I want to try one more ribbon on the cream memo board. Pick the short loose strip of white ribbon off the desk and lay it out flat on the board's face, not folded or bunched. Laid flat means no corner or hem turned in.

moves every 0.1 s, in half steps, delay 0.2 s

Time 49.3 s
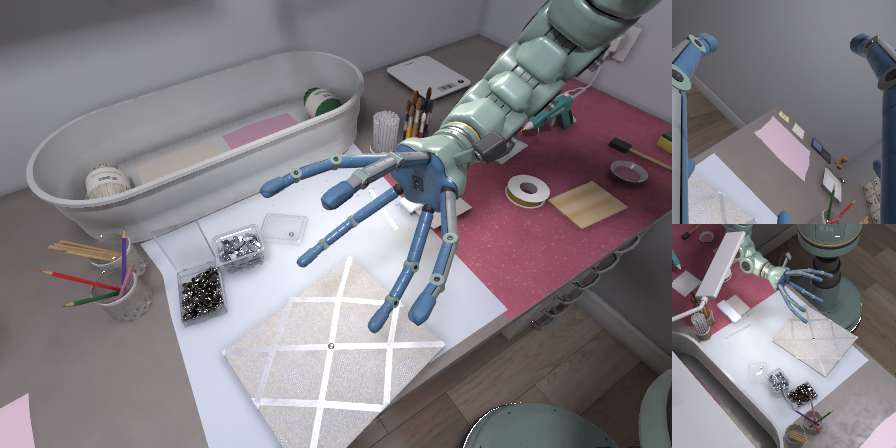C551 R502577296431507428431522569182t500400692i595469692m559581692r441581692l405469692e576524345

hold
R505504512501502496500t500506500i494502500m497495500r503495500l506502500
R514508530504506493500t500507501i496501501m498497501r502497501l504501501
R523512551506510490500t500510503i486505504m491488504r509488504l514505504
R529518561507512485500t500499500i499500500m499499500r501499500l501500500
R534522571507512482500t500500499i499500499m499499499r501499499l501500499
R540528579510514479500i503499497m502502497r498502497l497499497
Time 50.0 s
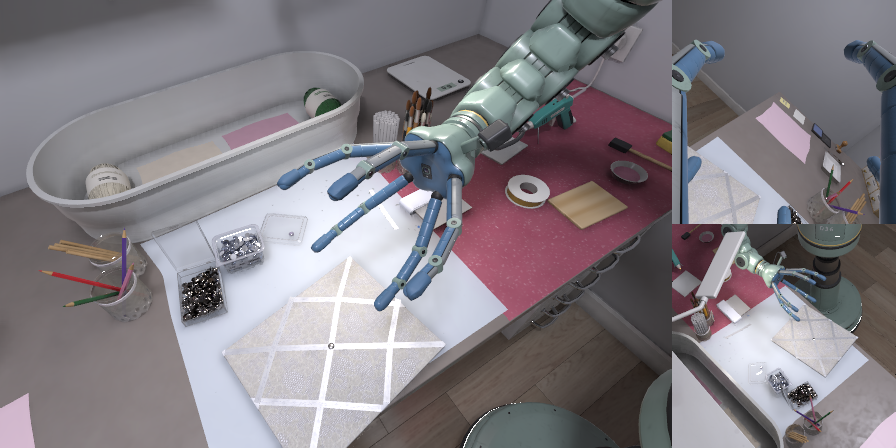C551 R506580306427515433438525574166t500409694i584473694m552572694r448572694l416473694e582521348

R542534583512516479500t500503499i499500499m499499499r501499499l501500499
R543538582512516479500t500509502i488504503m493490503r507490503l512504503
R542540580511516478500t500523503i469510504m481473504r519473504l531510504
R540542579511516478500t500504501i494502501m496495501r504495501l506502501
R537546576512516479500t500491498i512496497m507510497r493510497l488496497
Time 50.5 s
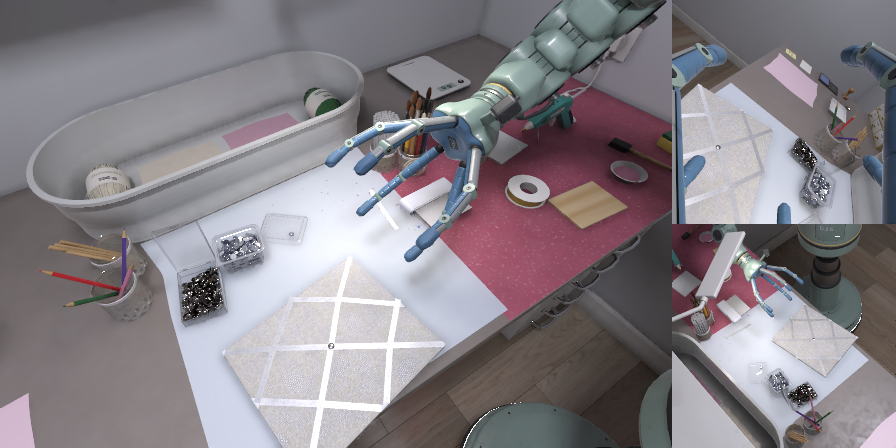C551 R518591328423534446454528584146t500418694i574476695m546563695r454563695l426476695e594517353

R534550574512518479500
R529554574511518478500t500494498
R523558575511516478500
R512556566511516481500
R502552554510514482500
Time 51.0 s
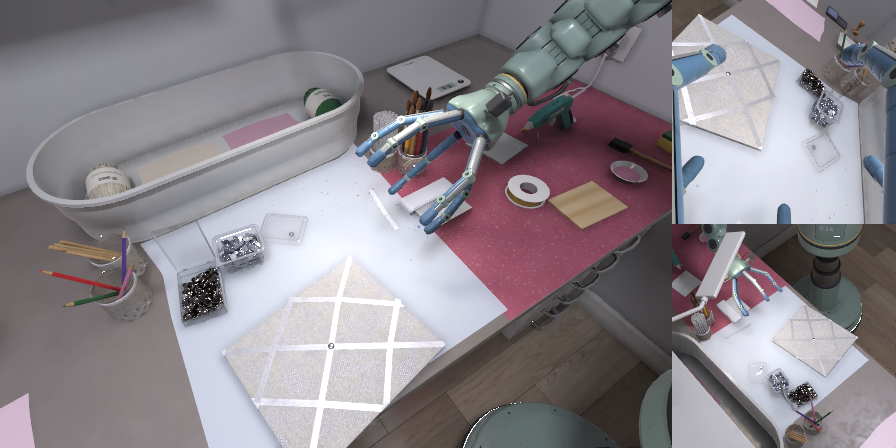C551 R526606350425553461471527592167t500410692i586472692m553573692r447573692l414472692e600520356

R495542543510512485500
R488532532508510488500
R491520516
R495510506503504497500
R499502502
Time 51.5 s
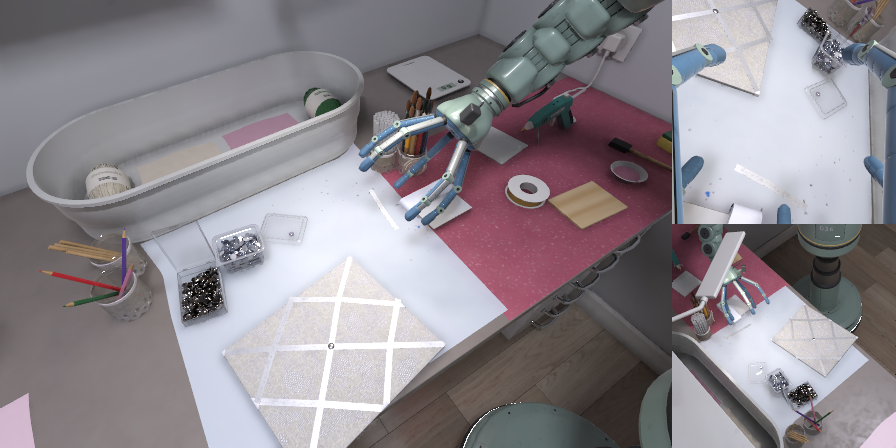C551 R526616361429564471482525595167t500410691i586472692m553573692r447573692l414472692e597524357

hold
hold
R490504505
R480510514501500498500
R468518522502500494500
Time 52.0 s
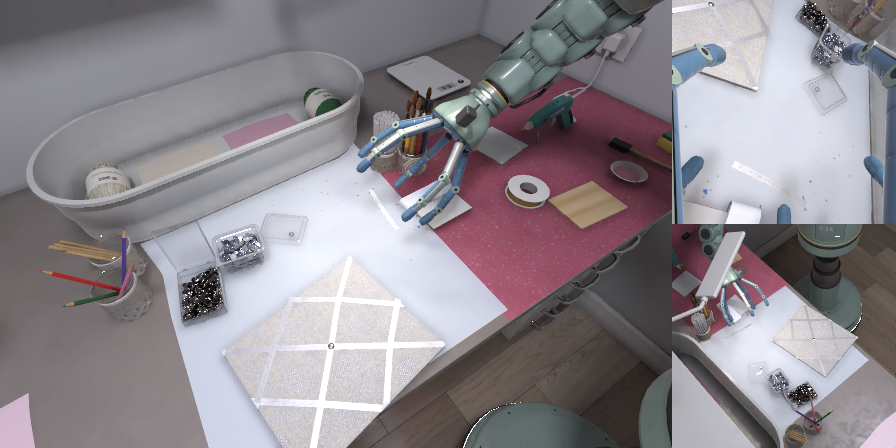C551 R525617361429564472484524596167t500410691i586472692m553573692r447573692l414472692e596524357

R457524529505500491500e470532498
R454528526506500490500
R459532523508502488500
R469534515506502490500
R482530509504502495500
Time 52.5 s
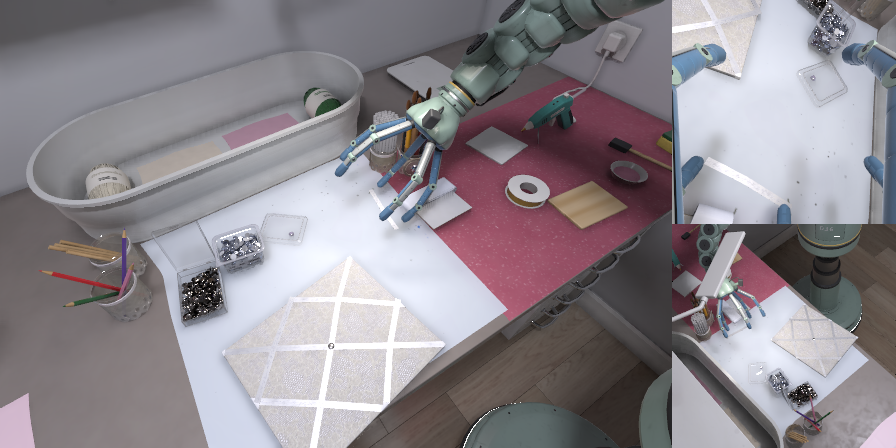C551 R516624368435571473484523596167t500410691i586472692m553573692r447573692l414472692e587533356

R492524504
R497514503
R499508502
R499506502
R499504502
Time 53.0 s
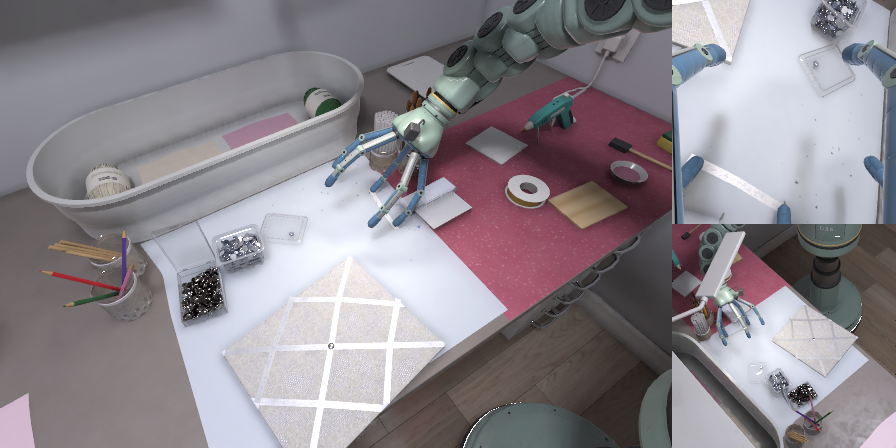C551 R513630369437573474485521597167t500410691i586472692m553573692r447573692l414472692e585539355

R500504500
hold
Rr499501499
Rl500500499
hold
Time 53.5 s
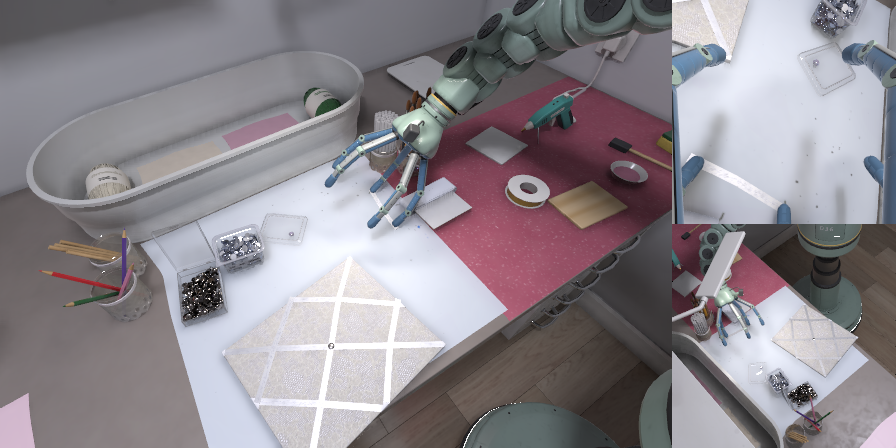C551 R513630369437573475486521597167t500410691i586472692m553573692r448572692l415472692e585539355

Rl499500499
Rr499502500
R500502500500500500500
hold
Rl498499500
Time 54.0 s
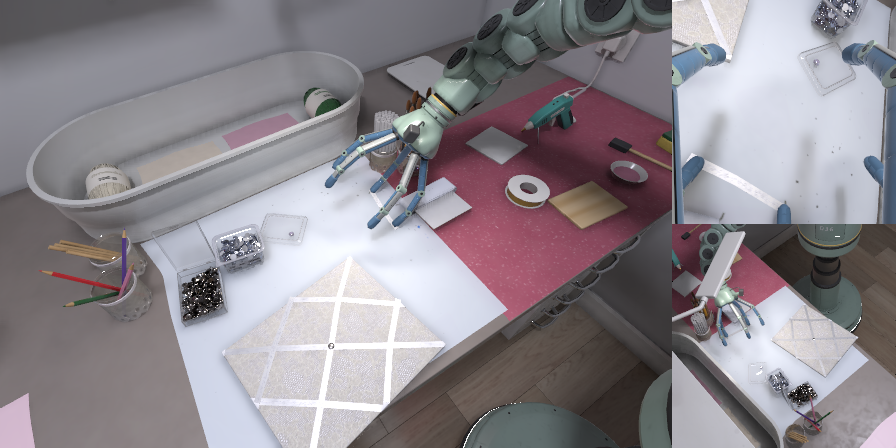C551 R513630369437573475486521597167t500410691i586472692m553573692r448572692l415472691e585539355

Rr498502499
hold
Rr498503499
hold
Rl497499500
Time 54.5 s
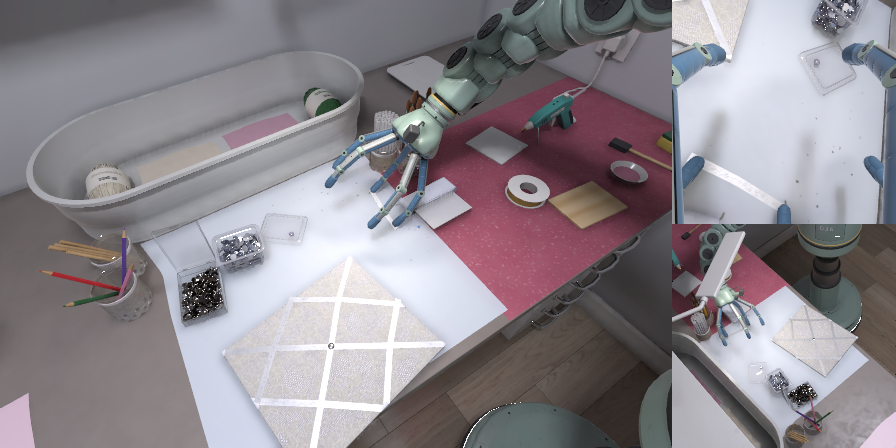C551 R513630369437573475486521597167t500410691i586472692m553573692r447572691l415472691e584539355

hold
hold
hold
hold
Rl496499499
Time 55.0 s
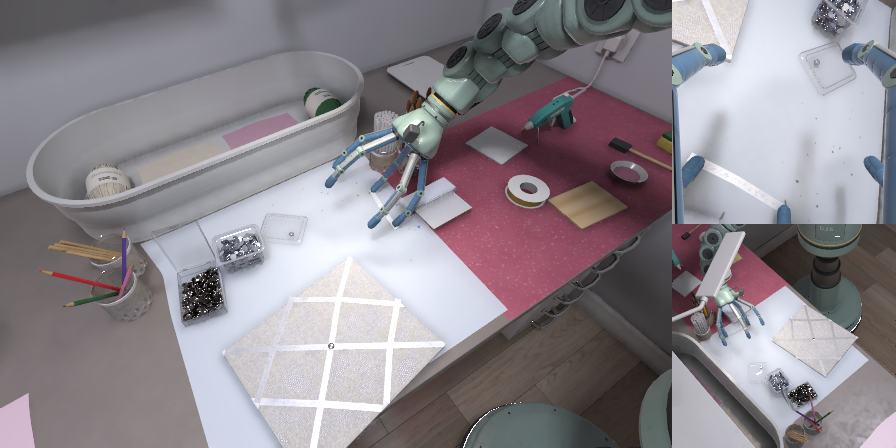C551 R513630369437573475486521597167t500410691i586472692m553573692r447573691l415472692e584539355

Rr498503500
hold
hold
hold
hold
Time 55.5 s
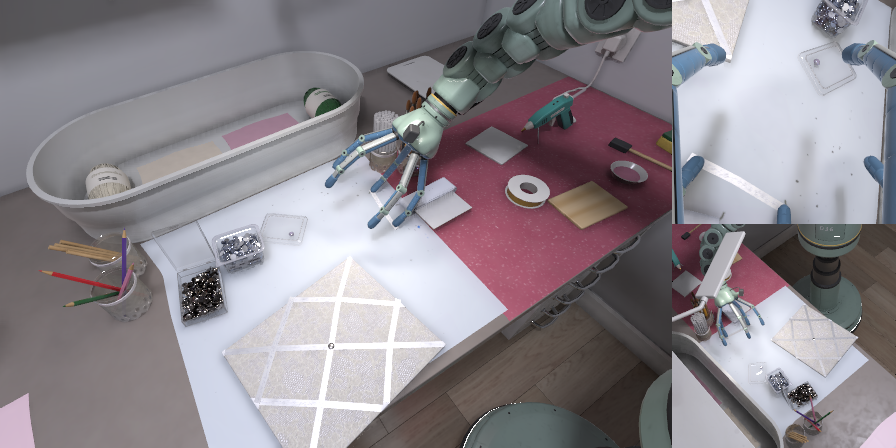C551 R513630369437573475486521597167t500410691i586472692m553573692r447573692l415472692e584539355

hold
Rr498503499l496499499
hold
Rl496499498
Rt500502500i498501500m499499500r500500499l500500499
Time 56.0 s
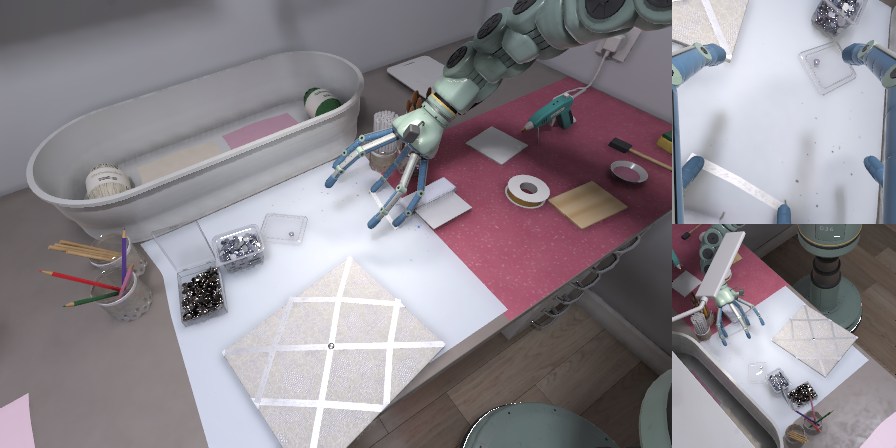C551 R513630369437574475486521597167t500410691i586472692m553573692r447573692l415472692e584538355

R500506500t500505501i494502501m496495501r503495501l506502501
R502506501500500500500t500513502i484505503m490486503r510486503l517506504
R502508501t500524502i468511503m480472503r520472504l534511504
R500506500501500498500t500522501i470510502m481474502r519474502l531510502
R502504501t500526499i464512497m478470497r522470497l535512497
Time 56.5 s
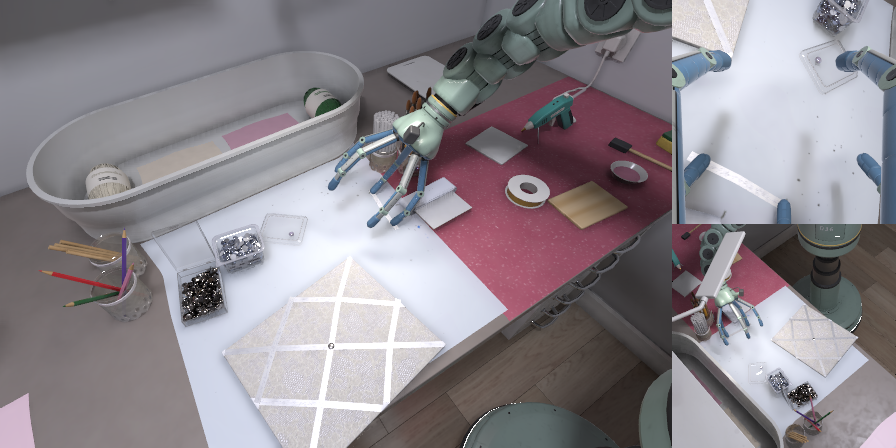C551 R514631369437574475486521597133t500425693i569478695m542558695r458558695l432478695e584539355

R502504501500500497500t500483498i519494496m512517496r488516496l480494496
R502506501500500497500t500484498i519494497m512517497r488516497l480494497
R502506501503500497500t500498498i514495498m509512498r492512498l486495498
R504504501t500508499i501500499m501501499r500500499l499500499
R504504501500500497500t500501500i504499500m503504500r497503500l496499500
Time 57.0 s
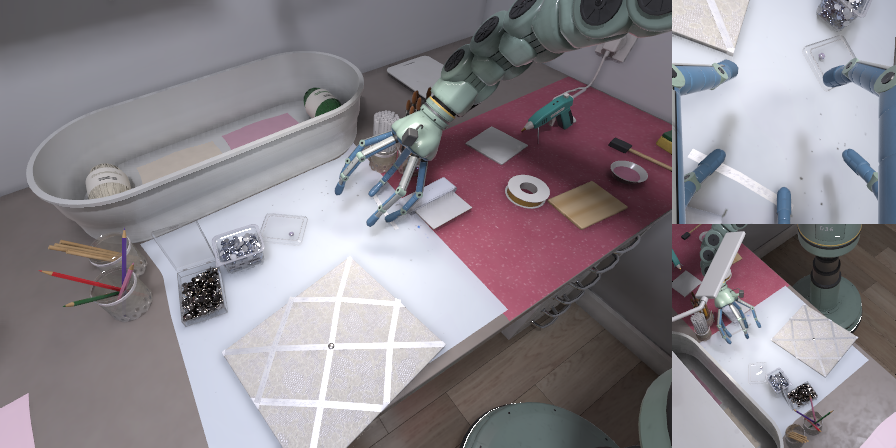C551 R514633370439575476487520597126t500427692i564479692m540555692r460555692l435479692e583540354

R503504503500500497500i507498500m504506500
R502504501503500497500t500499500i502499500m501501500r499501500l499500500
R504506501503500497500
R504506501501500496500t500505500i497501500m498498500r502498500l502501500
R503506500i496501500m497497500r502498500l502501500
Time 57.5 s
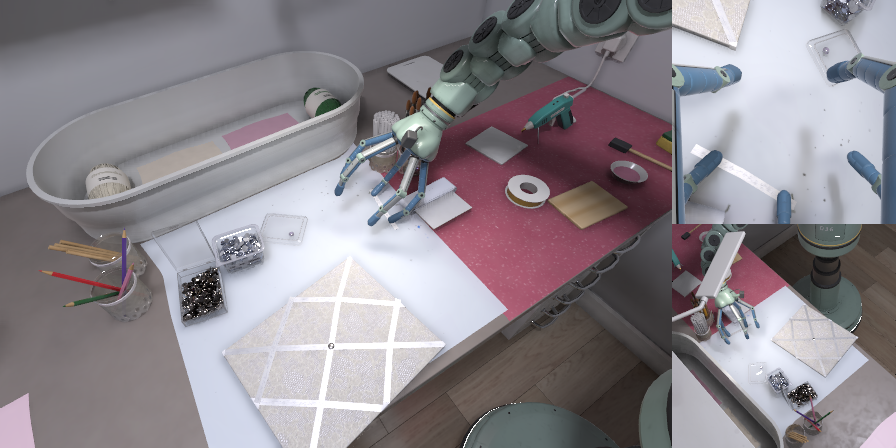C551 R515634370441577477487519597126t500431692i567478692m541557692r460555692l435479692e583539354

R503506500t500506500i493502500m496494500r504495500l507502500
R503506500501500498500t500517499i478507499m486481499r513482499l522507499
R502506501500500497500t500522498i471509498m482476498r518476497l529509497
R502504501500500497500t500532495i459513492m475465492r526465491l541513491
R503504503503500497500t500500501i503499501m502503501r497504501l494498501
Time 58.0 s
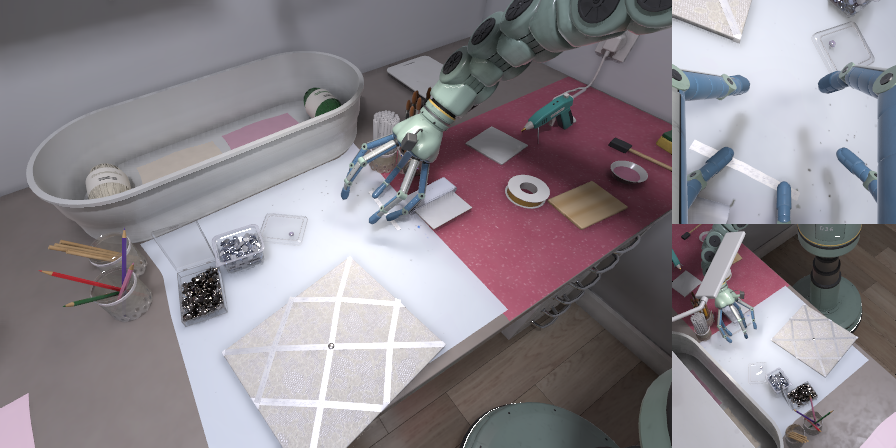C551 R516635370443579477488519597083t500450691i545485691m528538691r473537691l457486691e582539354

R503504500t500485502i520494502m512517502r487518503l478493503
R503504500500500497500t500493503i514495504m508512504r491513505l484495505
R503504503500500497500t500499500i504499500m502503500r497504500l496499500
R502504501t500501500m499499500r501499500
R503504500503500497500t500498500i502499500l498499500
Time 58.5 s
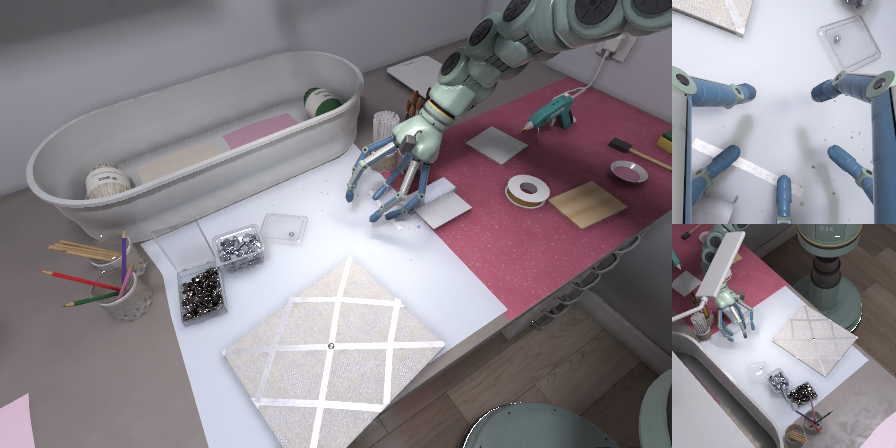C551 R517636371445580478488519598081t500453692i545485691m528538691r472538692l455485692e581539354

R504504501t500502500i498501500m499498500r501498500l502501500
R504504501501500496500t500509499i489503499m493491499r506491499l511503499
Rt500516497i479507496m487482496r513482496l521507496
R502504501501500498500t500526494i466511491m479471491r521471491l534511491
R502504501501500498500t500523495i471509492m482475492r518475492l529509492
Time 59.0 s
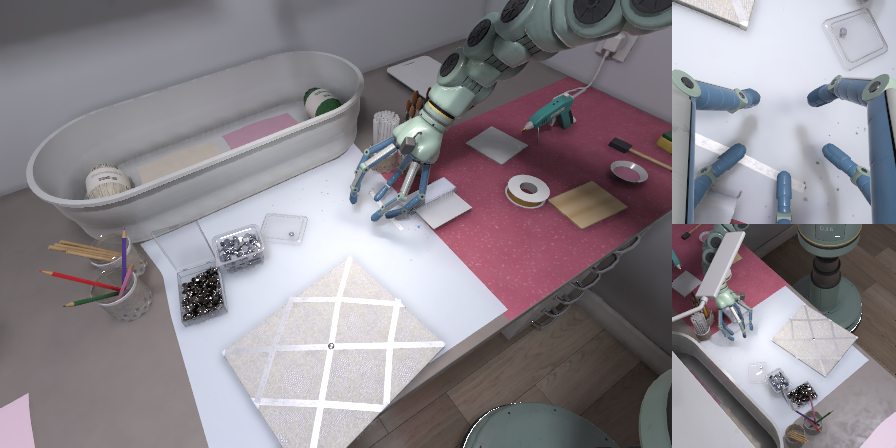C551 R518637371447582479489518598064t500460690i535489690m522530690r478530690l465489690e581539353

R503504503503500497500t500492503i513496504m508511504r492511504l486496504
R502504501t500486506i522493508m513518508r487519508l478493508
R503504500500500497500t500487504
R504504501500500497500
Rm501501500
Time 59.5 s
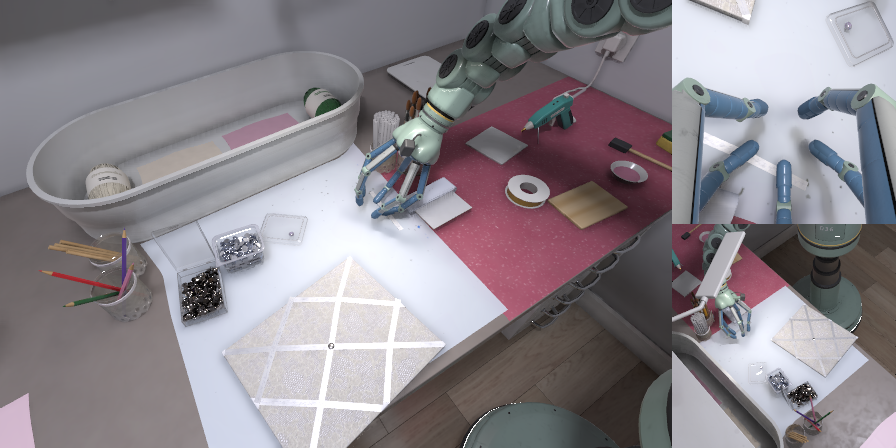C551 R519639371448583480489517598058t500464692i534489691m520528691r480528691l467489691e580539353

hold
Rl498499500
Rr498502500
Rl497499501
Rr498503500l497499501
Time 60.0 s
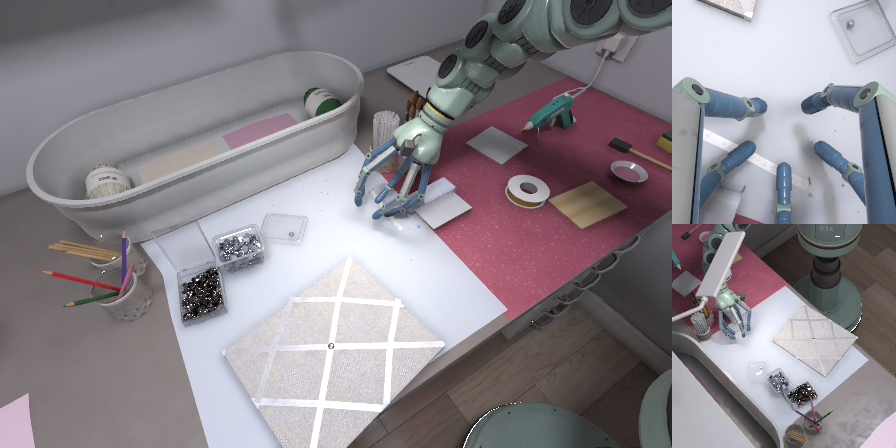C551 R519639371449584480489517598058t500464691i535489692m521529692r480528691l467489691e580539353

Rr498503501
Rr498503501l496499501
hold
Rl496499501
Rr498503501l495498501
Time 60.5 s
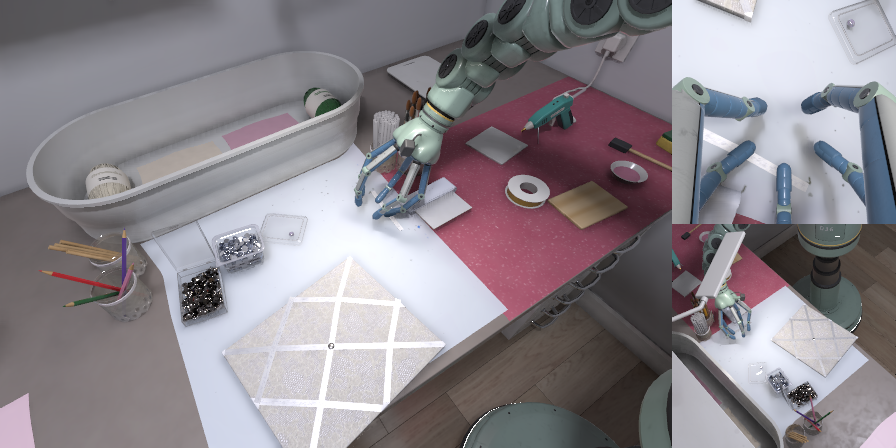C551 R519639371449584480489517598059t500464691i535489692m521529692r479528691l467489691e580539353

Rr497504501
hold
hold
Rl495498501
Rr497504502
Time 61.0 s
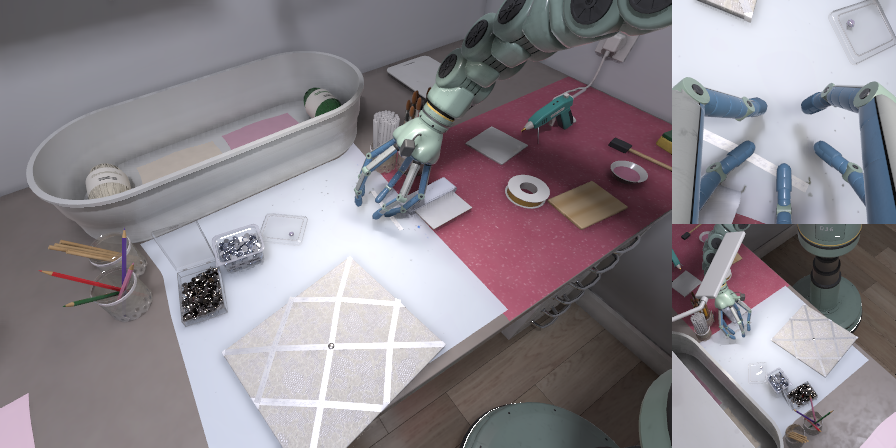C551 R519639371449584480489517598059t500464691i535489692m521529692r479529691l467489691e580539353

Rl494498501
hold
hold
hold
hold
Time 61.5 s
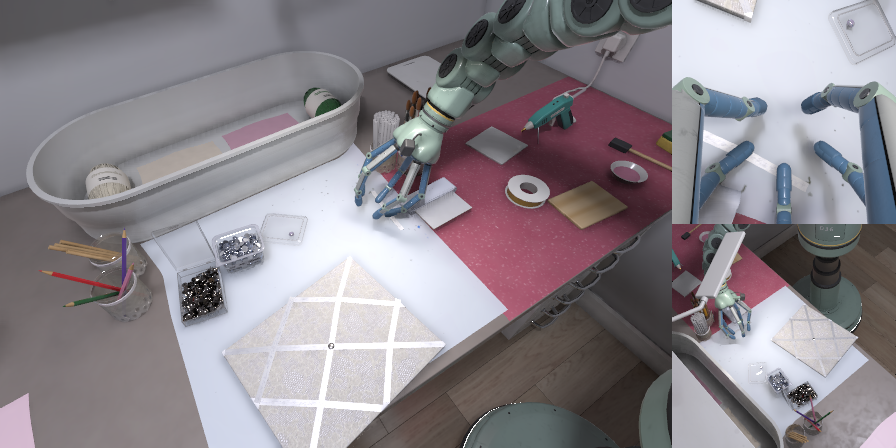C551 R519639371449584480489517598059t500464691i535489692m521529692r479529692l466489691e580539353

hold
Rr497505501
hold
hold
hold
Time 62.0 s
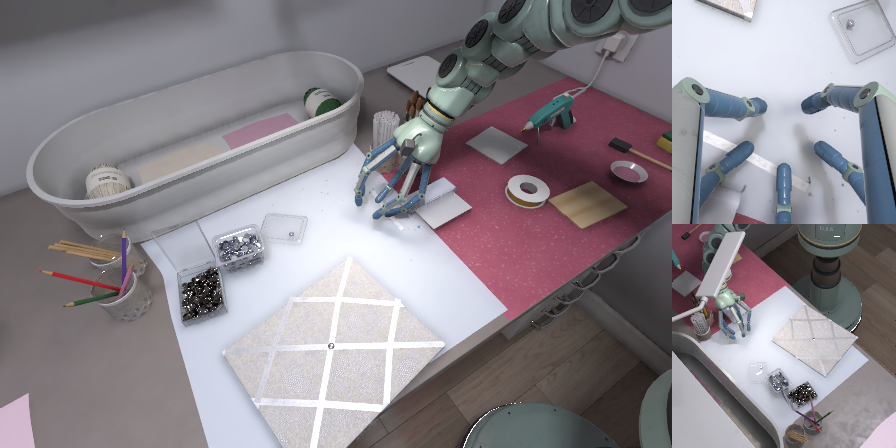C551 R519639371449584480489517598059t500464691i535489692m521529692r479529692l466489691e580538353

Rl495498502
hold
hold
hold
hold
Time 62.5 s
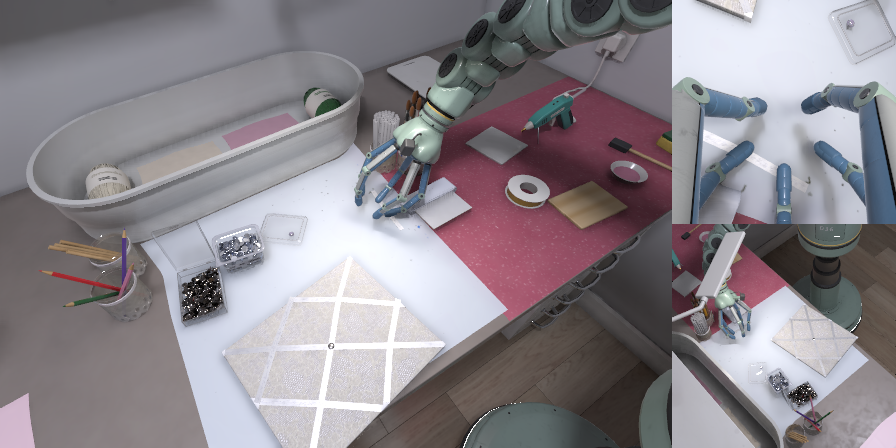C551 R519638371449584480489517598059t500464691i535489692m521529692r479529692l466489692e580538353

Rr497505500
Rl495498501
hold
hold
hold
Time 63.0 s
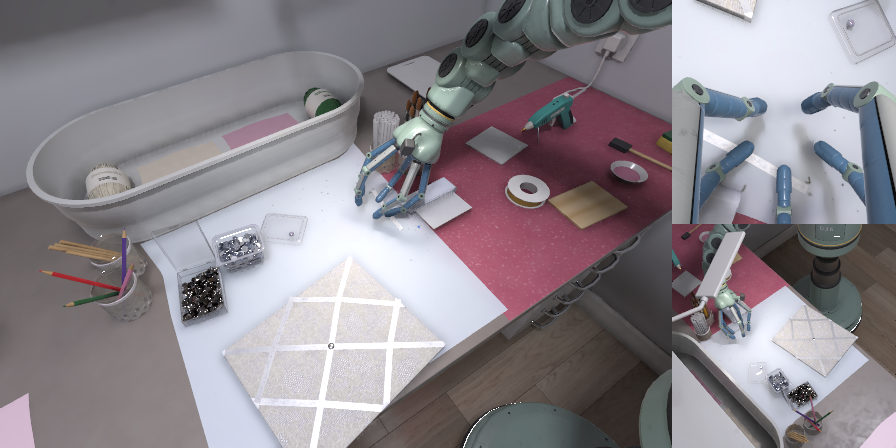C551 R519638371449584480489517598060t500464691i535489692m521529692r478530691l466489692e580539353

Rr498503501
hold
hold
hold
hold
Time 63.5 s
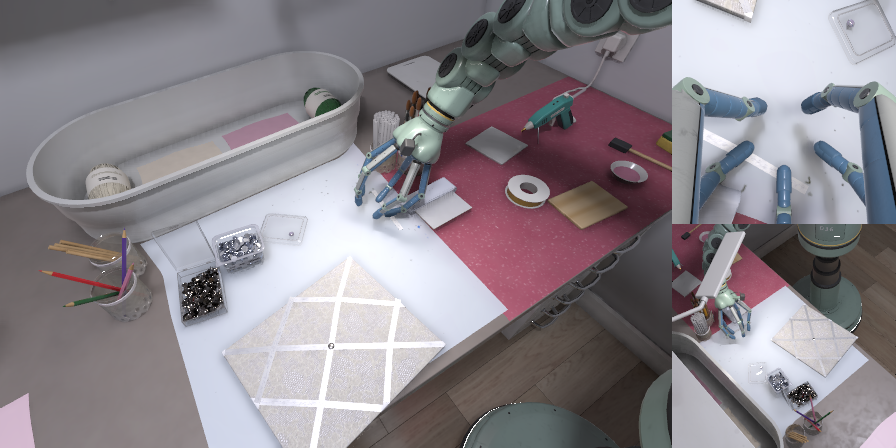C551 R519638371449584480489517598060t500464691i535489692m521529692r478530691l466489692e580538353

Rr498502502
Rl495498500
hold
hold
Rr498502501
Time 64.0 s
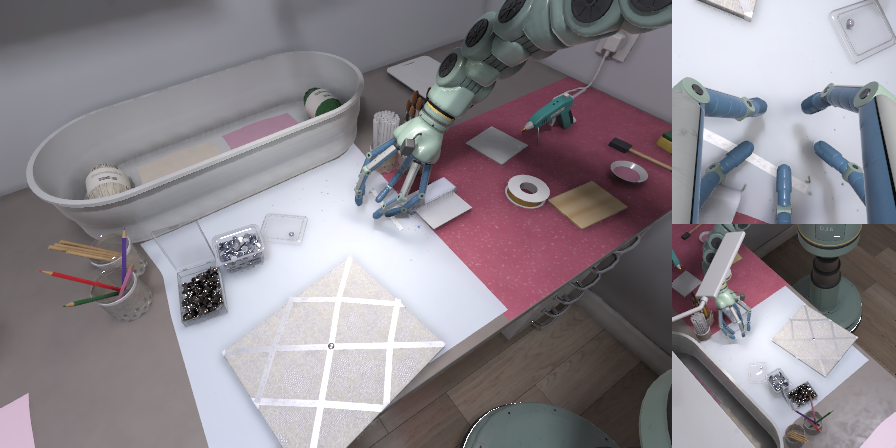C551 R519638372449584480489517598060t500464691i535489692m521529692r478530692l465489691e580538353

hold
Rl497499501
hold
hold
hold
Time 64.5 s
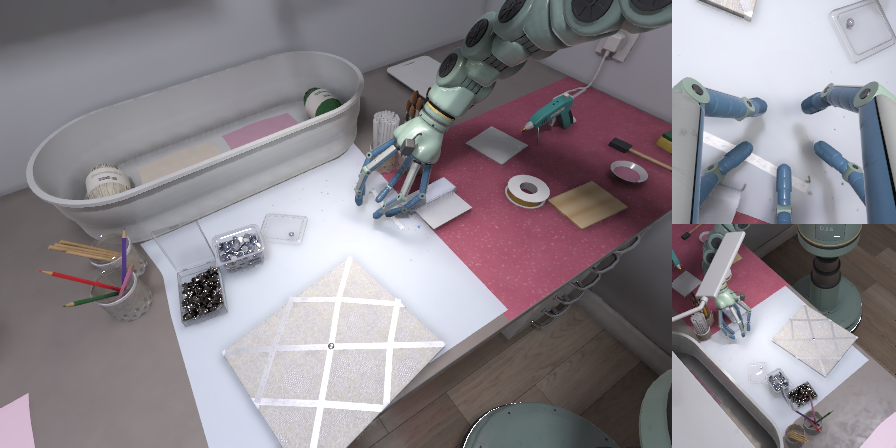C551 R519638372449584480489517598060t500464691i535489692m521529692r479530692l464488691e580538353

hold
Rl498499501
hold
hold
hold
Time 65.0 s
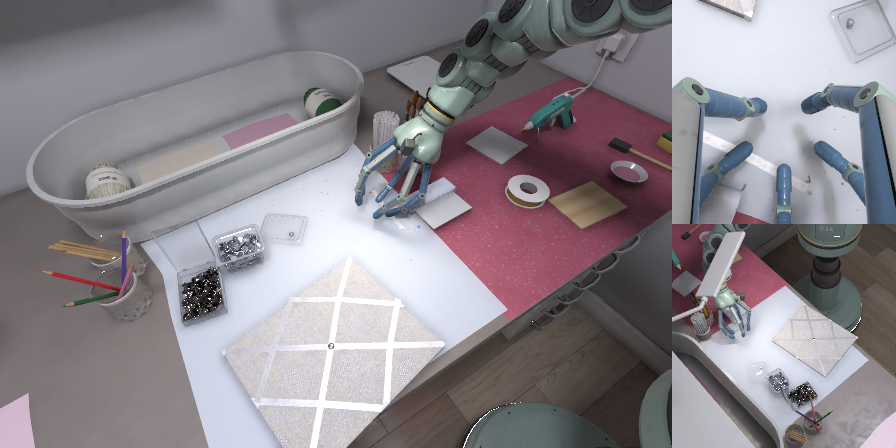C551 R519638372449584480489517598060t500464691i535489692m521529692r479530692l465488691e580538353

Rr499502500l498500501
hold
Rl499500501
hold
hold
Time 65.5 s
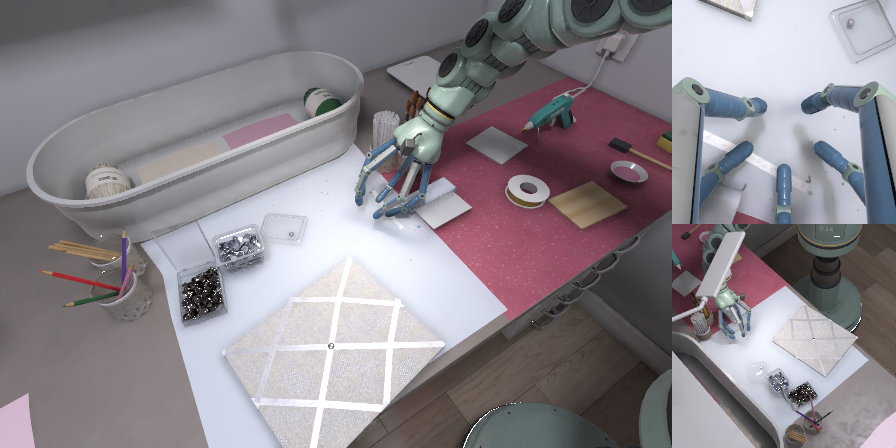C551 R520638372449584480489517598060t500464691i535489692m521529692r479530691l465489691e580538353

hold
hold
Rl499500502
hold
hold
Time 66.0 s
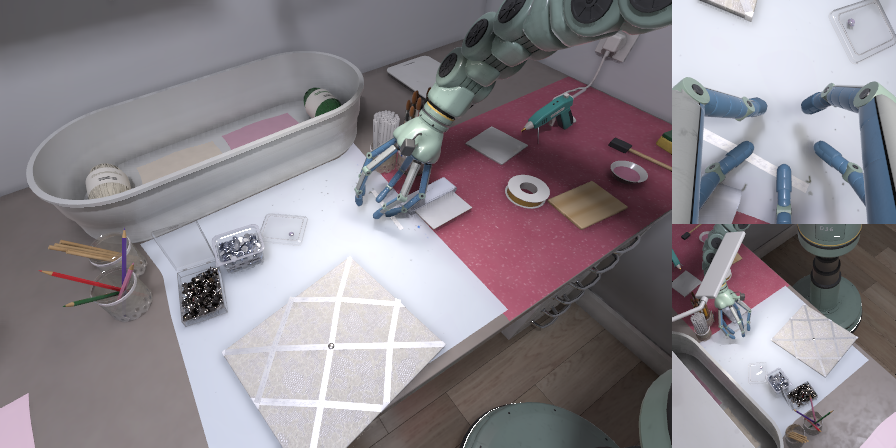C551 R520638372449584480489517598060t500464691i535489692m521529692r479530691l466489692e580538353

Rl498499501
Rr499501501
Rl497499500
hold
hold
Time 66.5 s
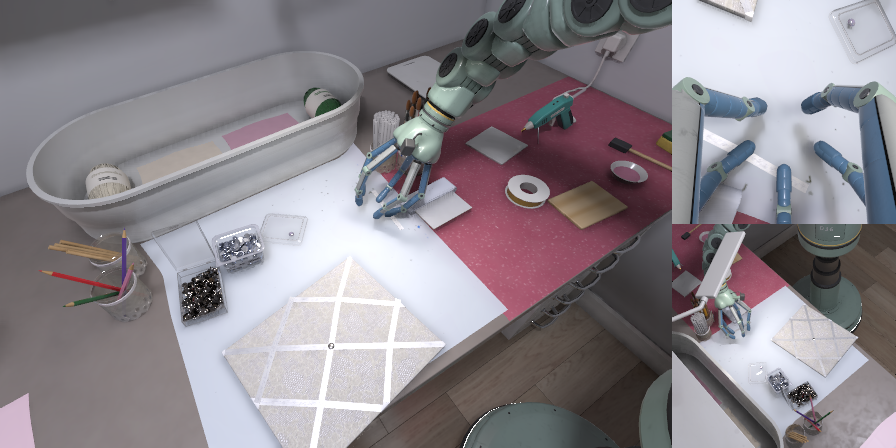C551 R520638372449584480489517598060t500464691i535489692m521529692r479529692l466489692e580538353

Rl497499500
hold
Rl496499500
hold
hold
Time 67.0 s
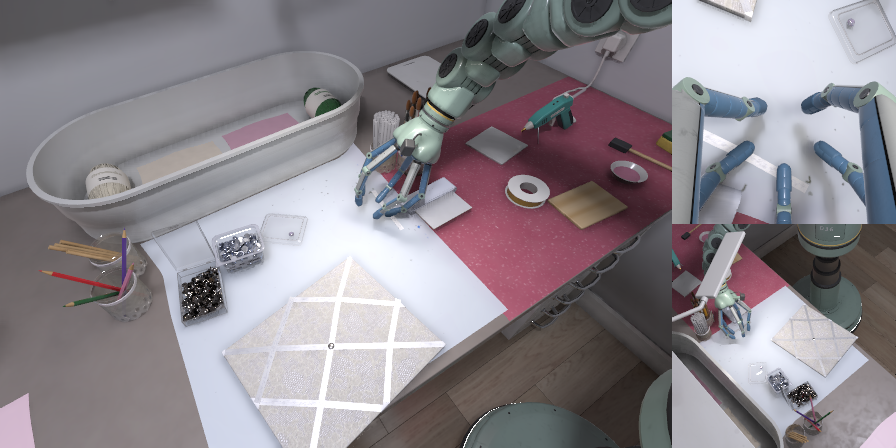C551 R519639372449584480489517598059t500464691i535489692m521529692r479529691l466489691e580538353

Rl497499501
hold
hold
hold
hold
